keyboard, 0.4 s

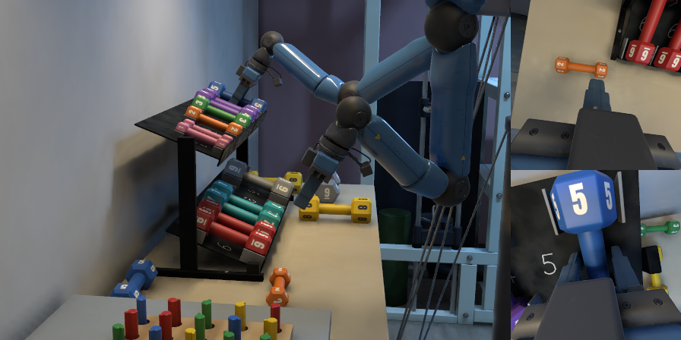R -66 237 2224, -54 84 8, 15 0 99, 46. L 102 375 1445, -48 88 6, 12 0 99, 0. Base. Camera 587, 0 21 98, 100 0 0

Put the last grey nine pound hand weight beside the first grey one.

R> d15 r23 s2
